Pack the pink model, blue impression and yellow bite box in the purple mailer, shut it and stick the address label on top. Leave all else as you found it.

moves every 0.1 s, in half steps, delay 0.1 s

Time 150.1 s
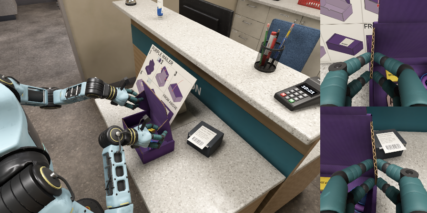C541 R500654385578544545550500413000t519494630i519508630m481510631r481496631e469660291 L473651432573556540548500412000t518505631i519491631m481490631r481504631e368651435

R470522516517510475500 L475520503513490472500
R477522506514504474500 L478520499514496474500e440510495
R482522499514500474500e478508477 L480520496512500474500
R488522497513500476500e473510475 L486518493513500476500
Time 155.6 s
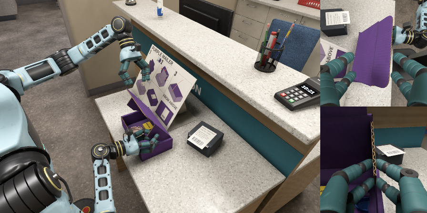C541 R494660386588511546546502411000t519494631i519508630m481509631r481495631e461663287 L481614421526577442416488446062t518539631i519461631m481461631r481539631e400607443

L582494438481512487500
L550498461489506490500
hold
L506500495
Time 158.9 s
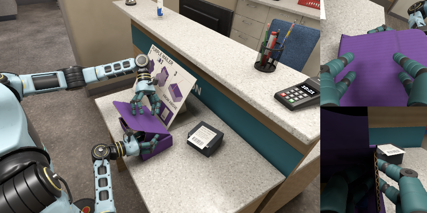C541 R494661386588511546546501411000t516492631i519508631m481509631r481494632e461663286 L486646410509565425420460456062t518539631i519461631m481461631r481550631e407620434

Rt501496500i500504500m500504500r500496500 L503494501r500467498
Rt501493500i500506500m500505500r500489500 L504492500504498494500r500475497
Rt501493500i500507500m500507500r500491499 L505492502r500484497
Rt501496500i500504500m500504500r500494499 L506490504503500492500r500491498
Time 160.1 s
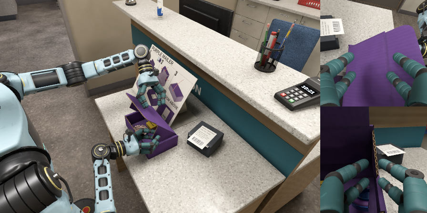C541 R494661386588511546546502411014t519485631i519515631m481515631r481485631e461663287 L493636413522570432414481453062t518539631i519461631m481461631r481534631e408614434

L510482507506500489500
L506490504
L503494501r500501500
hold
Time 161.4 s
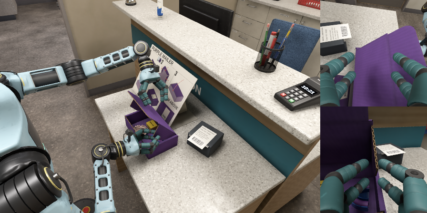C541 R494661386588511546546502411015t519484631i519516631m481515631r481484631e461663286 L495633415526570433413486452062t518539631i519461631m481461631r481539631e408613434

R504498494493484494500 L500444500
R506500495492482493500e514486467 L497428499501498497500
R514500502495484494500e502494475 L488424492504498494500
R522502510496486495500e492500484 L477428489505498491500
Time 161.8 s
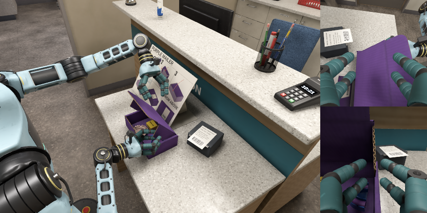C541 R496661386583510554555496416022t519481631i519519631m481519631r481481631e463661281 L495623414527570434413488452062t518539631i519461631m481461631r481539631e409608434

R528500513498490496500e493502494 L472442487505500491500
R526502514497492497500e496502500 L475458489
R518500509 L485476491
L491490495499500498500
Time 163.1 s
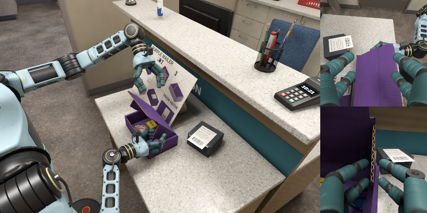C541 R500661388581510558559494420013t519486631i519516631m481514631r481485631e461662280 L491614412530570436413493451062t518539631i519461631m481461631r481539631e406608438

Rt500505500i500496500m500495500r500505500
Rt500505500i500496500m500495500r500505500
Rt500505500i500496500m500495500r500505500
Rt500505500i500496500m500495500r500505500
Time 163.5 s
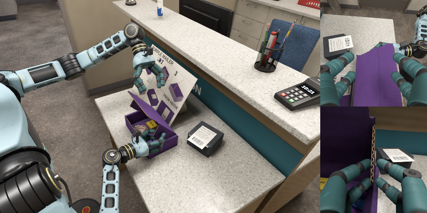C541 R500661388581510558559494420003t519492631i519511631m481509631r481491631e461662280 L491614413530570436413493451062t518539631i519461631m481461631r481539631e406608438

Rt500502500i500499500m500498500r500503500
Rt500506497i500489495m500490495r500509495e494504501
Rt500514492i500477487m500478487r500522487
Rt500521486i500466477m500468476r500531477e485508500
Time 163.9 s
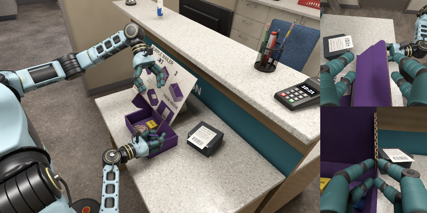C541 R500661388581510558559494420000t519495631i519510631m481506631r481494631e460662280 L491614412530570436413493451062t518539631i519461631m481461631r481539631e406608438

hold
Rt500520487i500467478m500469477r500531478
hold
R495498498t500519488
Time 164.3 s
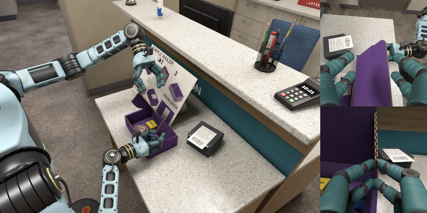C541 R500661388581510558559494420000t519497629i519509630m481505630r481495630e459663280 L491614413530570436413493451062t518539631i519461631m481461631r481539631e406608438

R492498497503502501500
R487496495502506504500
R480494494503510507500
R475492494502514510500
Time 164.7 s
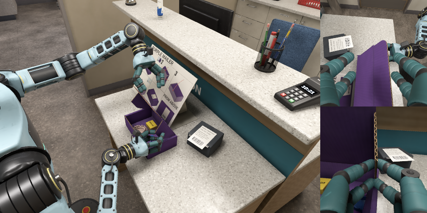C541 R499661388582510557558495418000t519497630i519509630m481505630r481495630e457664281 L491614412530570436413493451062t518539631i519461631m481461631r481539631e406608438

R472492493502514510500
R475492494500514509500
R480494494501510506500
R485494496500508504500
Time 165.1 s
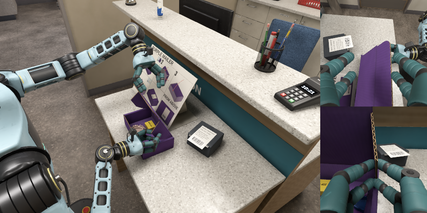C541 R495660387585515550551499414000t518497629i519509630m481505630r481495630e452666284 L491614413530570436413493451062t518539631i519461631m481461631r481539631e406608438

R492496497501504502500
R496498500
hold
hold
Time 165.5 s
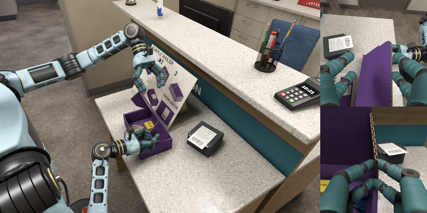C541 R494660386586516548549500413000t518497629i519509630m481505630r481495630e451667285 L491614412530570436413493451062t518539631i519461631m481461631r481539631e406608438

hold
Rt500510495i500482491m500483491r500517491 L487498519
Rt500499500i500499500m500501500r500501500 L473496541502498499500e479498521
Rt500498500i500502500m500502500r500498500 L453494575501496497500e461502536
Rt500496500i500504500m500504500r500496500 L439496601500496496500e448502544
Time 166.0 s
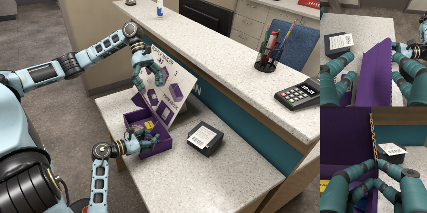C541 R494660386586516548549500413001t518494630i519512631m481507631r481493630e451667285 L486614421532570437414494450062t518539631i519461631m481461631r481539631e402608441

Rt500490500i500509500m500508500r500492500 L426504622500494496500e438508546
Rt500488500i500510499m500508500r500492500 L425518629499494494500e432510544
R499498498t500491501i500507500m500507501r500493501 L434554619499494494500e437526536
Ri500500501m500505500 L449590600499494494500
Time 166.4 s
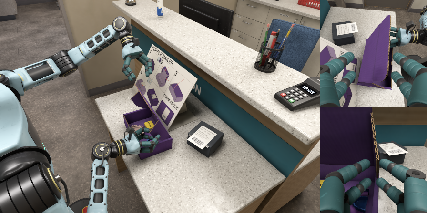C541 R494660386586516548549500413020t518483630i519520631m481515631r481485631e451667285 L475619442537568437415497447062t518539631i519461631m481461631r481539631e391610448

Ri500497500r500497500 L472626573500494496500
Ri500497500m500502500r500498500 L490644549501494497500
R504494500 L498646529501494497500
R508490503 L503634521501494497500
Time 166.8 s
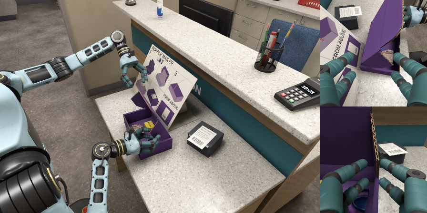C541 R494660386586516548549500413018t518483631i519518631m481517631r481483631e451667285 L473639450540567438417498444062t518539631i519461631m481461631r481539631e385620449

R511486506 L501604513
R511486506 L502574508501496497500
R508490503 L502542504
L500518500
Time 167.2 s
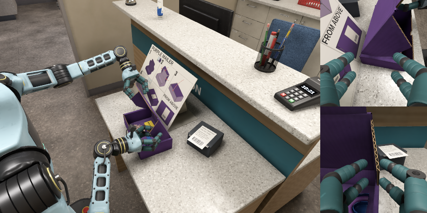C541 R496658388586516548549500413018t518483631i519518631m481517631r481483631e452667287 L473655452543567439418499442062t518539631i519461631m481461631r481539631e384626447

hold
hold
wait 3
L500496496
hold
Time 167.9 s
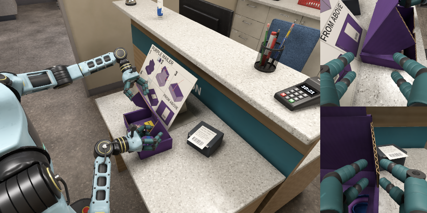C541 R496658388586516548549500413018t518483631i519518631m481517631r481483631e452667287 L473655452543567439418500442062t518539631i519461631m481461631r481539631e384626447

hold
hold
Rt500504500i500495500m500496500r500505500 L498500492
L500500487
Rt500504500m500496500 L501500482
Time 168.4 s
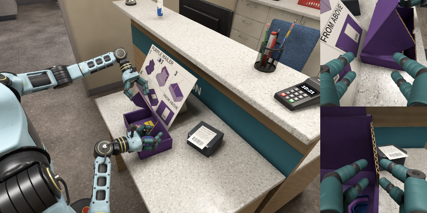C541 R496658388586516548549500413015t518484631i519516631m481516631r481485631e452667287 L473655452543567439418500442062t518539631i519461631m481461631r481539631e383627447

Rt500504500i500495500m500496500r500505500 L502500481500502500500
Rt500504500i500495500m500501500r500505500
Rt500504500m500501500
Rt500504500i500495500r500505500 L500498491
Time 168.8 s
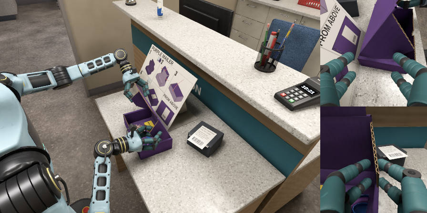C541 R496658388586516548549500413005t518489631i519511631m481514631r481490631e452667287 L474655449542567439418500443062t518539631i519461631m481461631r481539631e383627447

Rt500504500i500501500r500505500 L503498488
R498500501499506498500t500504500 L504500485t500501500
R497500503499514498500t500501500i500495498m500496499r500503499 L504500485
R494498507502520499500t500508496i500482492m500484494r500513493e485510544 L502500486
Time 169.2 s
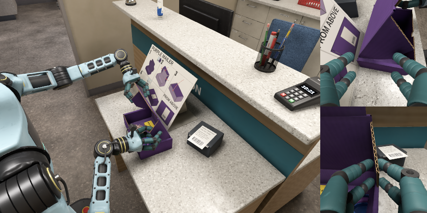C541 R496658388588516546546499411001t518494631i519512632m481515631r481495631e451667288 L475655448542567439418500443062t518539631i519461631m481461631r481539631e383628447

R494498507507522501500t500515490i500470483m500472485r500524484 L501500488
R494500505508516498500t500520486i500465476m500467479r500529477 L499502489
R493504503508508494500t500519488r500528479 L496504491t501501499
R493508499508502488500i500467477m500470481 L491508491
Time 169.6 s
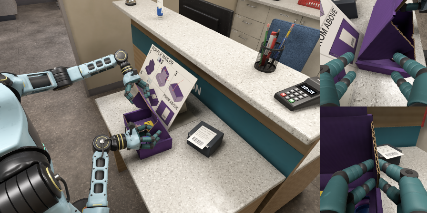C541 R496658389592514537537502407000t518496629i519508631m481511630r481498629e449668294 L475656446542567439418500443063t518539631i519461631m481461631r481539631e383629447

R494510496506498484500 L487510491
R495512494506494484500 L486512489
R498512492506490484500 L483512486e478506506
R500508491505486487500 L484508483t500501501
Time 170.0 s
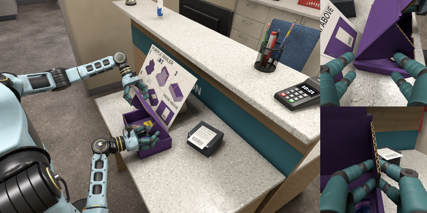C541 R495659389592505539539502408000t518495629i519508631m481511630r481498629e450668291 L473658445542567439418500443063t519539630i519461631m481461631r481539631e380631447

R503506492502484490500 L484506483
R504502494499486494500 L486502484
R504502494498488496500 L490502487
hold
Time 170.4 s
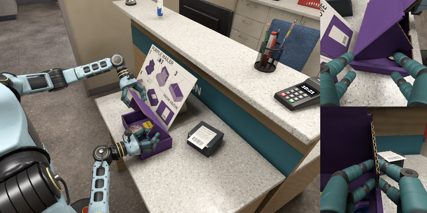C541 R495660388589500546546501411000t518496629i519508631m481511630r481498629e453666286 L470659443542567439418500443063t519540631i519461631m481461631r481539631e376632448

hold
R501500497 Lt499500500
hold
L499498498
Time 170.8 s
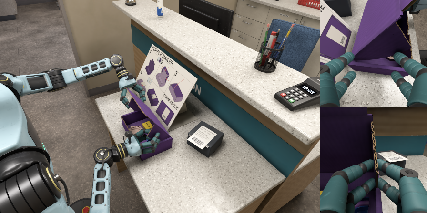C541 R495660388587500549549501413000t518496629i519508631m481510630r481498629e453666285 L470659442542567439418500443063t518540631i519461631m481461631r481539631e376632448

hold
hold
R501502497501500497500 Lt501500500
R501502497502500495500 L500498500
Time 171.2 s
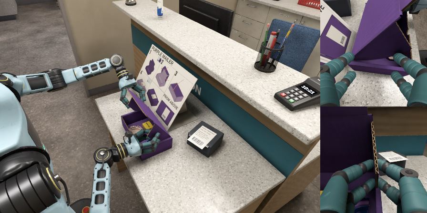C541 R495660388587499549549501413000t518495629i519508631m481510630r481498629e453666285 L470659442542567439418500443063t518540631i519461631m481461631r481539631e376632448

Re490504498 L497492512t501499500
R501504497502500495500e477506497 L496478528503500501500
Re477506497 L511446539504502505500
L535412537505504506500
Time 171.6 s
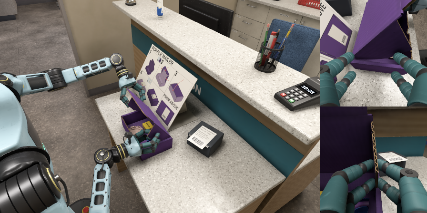C541 R495660387587497549549501413000t518495629i519508631m481510630r481498629e451666284 L469657445542567439418500443062t519539631i519461631m481461631r481539631e378629448

L559390517503506505500
Rt500518490i500466476 L572382489499508503500
L566388443499508503500
L554400402500508504500
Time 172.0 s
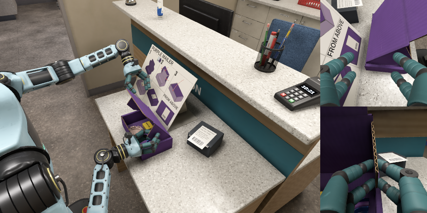C541 R495661387587497548549501413000t518495629i519508631m481510630r481498629e450667284 L479639448538568438416498446062t519539631i519461631m481461631r481539631e394616446

L544410376501508506500
L539416370501506506500
L535422376501506506500
L530432389500506504500
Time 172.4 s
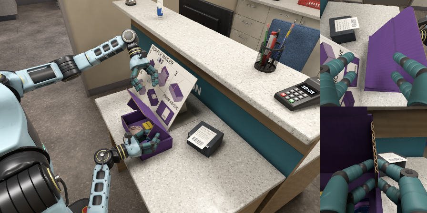C541 R495661387587497549549501413000t518495629i519508631m481510630r481498629e450667284 L487624428532570436414495450062t519539631i519461631m481461631r481539631e401611441

L521446413500506504500e536468472
L515462438e526476479
R499502498 L508478465e511482490
Le506492495
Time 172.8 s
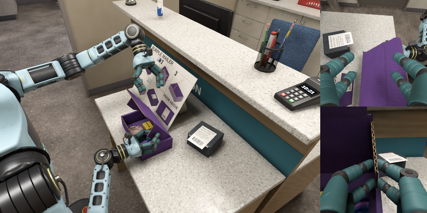C541 R495661387587497549549501413000t518495629i519508631m481510630r481497629e450667284 L491615414529571436412492452062t519539631i519461631m481461631r481539631e406607437

hold
hold
hold
hold
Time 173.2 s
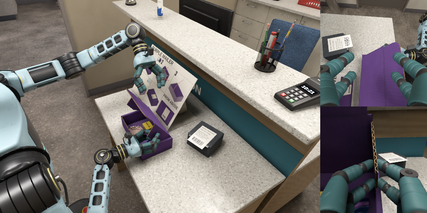C541 R495661387587497549549501413000t518495629i519508631m481510630r481497629e450667284 L491615413529571436412492453062t519539631i519461631m481461631r481539631e407606437

hold
hold
L497500499
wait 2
L497518499
L497534499498502501500
L492546497
L486546493497502503500
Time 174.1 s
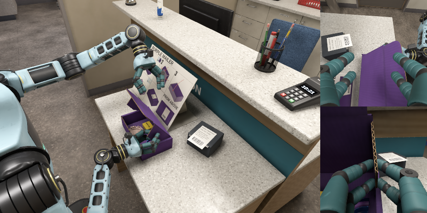C541 R495661387587497549549501413000t518495629i519508631m481510630r481497629e450667284 L491618413528571435412492453062t519539631i519461631m481461631r481539631e406609438

L476538487496500506500
Ri500466475m500472482r500527480 L468526484495500509500
L463522482494500511500
L465522481494502511500
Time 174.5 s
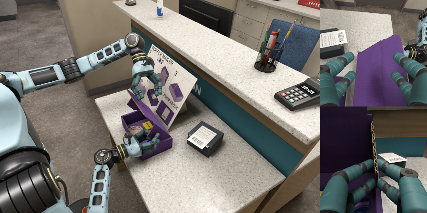C541 R495661387587497549549501413000t518495629i519508631m481510629r481497629e450667284 L487624411526570434412488453062t519539631i519461631m481461631r481539631e402615440

L468530484494502511500
L474534488494502511500
L480538490495500509500r500504500
L485536491495500509500
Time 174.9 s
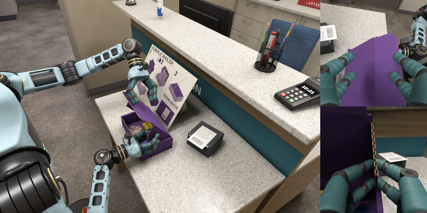C541 R495661387587496549549501413000t518495629i519507630m481510629r481497629e450666284 L482629409521569431413480454062t519539631i519461631m481461631r481537631e400619440

Lr500505500
L494514496
Lr500504501
Lr500505501
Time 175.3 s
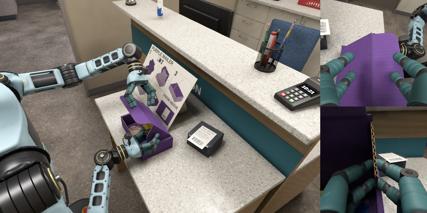C541 R495661387587495549549501413000t518495629i519507630m481510629r481497629e450666284 L481633408518568430414476455062t519539631i519461631m481461631r481538631e399621440

L499504498
hold
Rt501518489m500472483r500529479
Lr500505500
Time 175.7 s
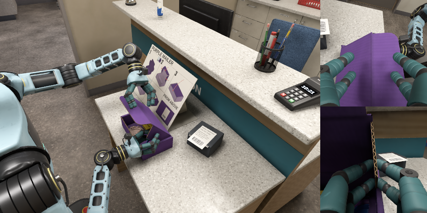C541 R495661387587495549549501413000t518495629i519507630m481510629r481497629e450666284 L481633408518568429414476455062t519539631i519461631m481461631r481539631e399621440

L496510495
L491526495501496497500
L491540495500494500500
L497548499497496503500
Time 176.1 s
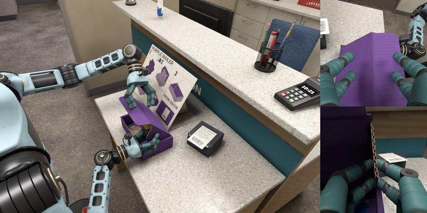C541 R495661387587495549549501413000t519495629i519507630m481510630r481497630e450666284 L481635408519569430415477454062t519539631i519461631m481461631r481541631e397623441

L506552504495498509500r500502500
L517550508496500511500
L522546510496500511500r500499501
L524540513495500509500r500496501
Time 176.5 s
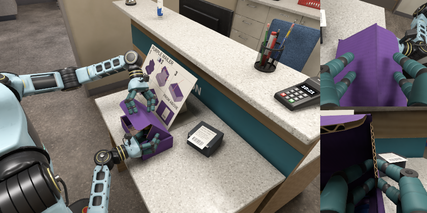C541 R495661387587495549549501413000t519495629i519507630m481510630r481497630e450666284 L482643408516567428417470454062t519539631i519461631m481461631r481546631e400624438

Rt500518490r500529478 L520530510496500506500r500494501
Lr500491501
Lr500489501
L501506502502498499500t500497500i500504500m500504500r500494501
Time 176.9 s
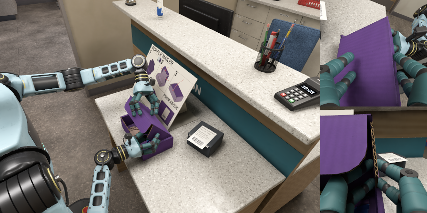C541 R496661387587495549549501413000t518495629i519507630m481510630r481497630e450666284 L485647410513566426418465455063t519539631i519461631m481461631r481548631e404623435

Lt500493499i500510499m500510499r500490500
Lt500491499i500513499m500513499r500488500
Rt500514493i500474483m500478488r500523485 L500504500502500499500t500490499i500512498m500514499r500485500
R497498499t500505498i500490496m500492497r500508496 Lt500486498i500515497m500520497r500479499
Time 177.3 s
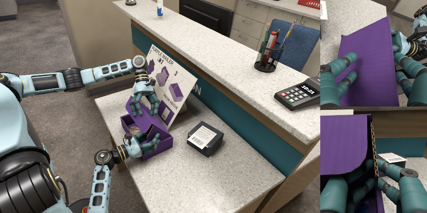C541 R496661387587496549549501413000t518495629i519507630m481510630r481497630e450666284 L485647410514566426418465454052t519538631i519470631m481462631r481545631e404623435

R497498497t500499500i500501500m500501500r500499500 Lt499489499i500507499m500517498r500486500
Rt500497500i500503500m500503500r500497500 Lt499494499i500499500m500512499r500495500
Rt500495500i500504500m500505500r500495500 Lt499498500i500492502m500508500r500503500
Rt500482501i500516500m500517500r500480500 Lt500499500i500490502m500505500r500505500
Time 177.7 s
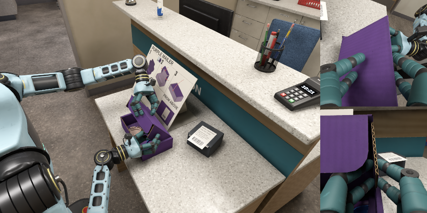C541 R495661387587496549549501413001t518492630i519510631m481512630r481494630e450666284 L485647410514566426418466454042t519535630i519477629m481463631r481539631e404623435

Rt500479500m500514500r500478500 Lt500500501i500491501m500503500r500504500
R498500501t500483501m500509501r500484501 Lt500499500i500492500m500502500r500502500
Rt500495500i500505500r500493500 Lt500499500i500494500m500501500
Rt500501501 Lt500494500i500501500m500505500r500492501
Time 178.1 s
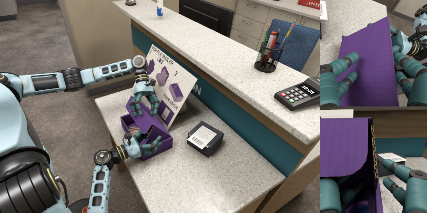C541 R495661387587496548549501413036t518472630i519525631m481525631r481475631e450666284 L485647410513566426418466454057t519539631i519466631m481463631r481547631e404623435

Lt500490499i500509499m500510499r500485500
Lt500486498i500516497m500517497r500478499
R497500499t500501500 Li500513498r500481499
R482498491 Lt500492499i500504499m500514498r500490499
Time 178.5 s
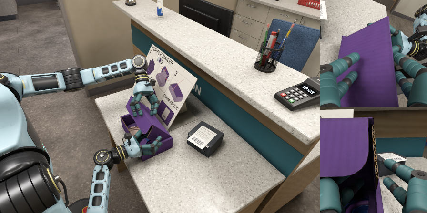C541 R495661387587496548549501413034t518474631i519525631m481525631r481475631e450666284 L485647410514566426418466454042t519535630i519477629m481463631r481539631e404623435

R460498476 Lt500496500i500495501m500510499r500499500
R430496458497498499500 Lt499498500i500490502m500506500r500504500
R410494438492496497500 Lt499499500i500490502m500504500r500504500
R434482418474490492500r500500501 Lt499500500i500491501m500502500r500503500
